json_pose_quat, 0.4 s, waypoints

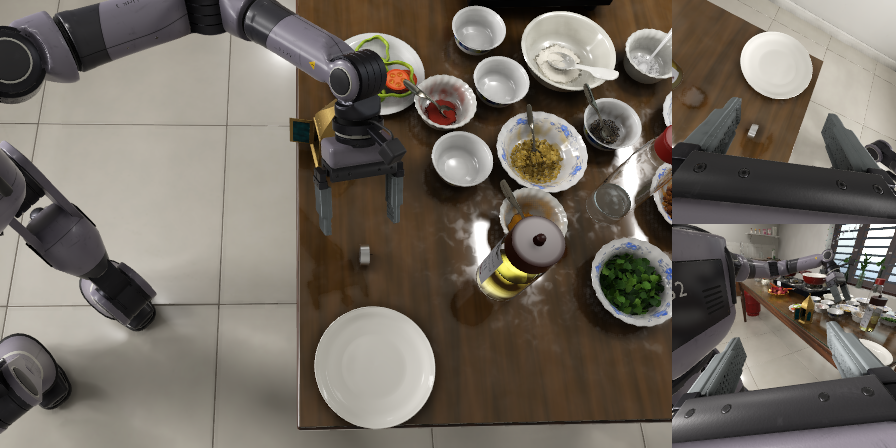R 373 -116 1072, -26 96 -7, 93 27 24, 94. L 511 467 976, 51 -42 -75, -52 -84 12, 94. Camera 689 156 1825, -21 31 -93, 72 69 6
{"right": {"position": [0.373, -0.116, 1.072], "rotation": [0.488, -0.373, -0.629, -0.476], "gripper": 0.094}, "left": {"position": [0.511, 0.467, 0.976], "rotation": [0.148, 0.905, -0.237, 0.320], "gripper": 0.094}}

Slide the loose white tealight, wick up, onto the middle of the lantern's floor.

{"left": {"position": [0.506, 0.517, 0.835], "rotation": [0.096, 0.895, -0.363, 0.240]}}
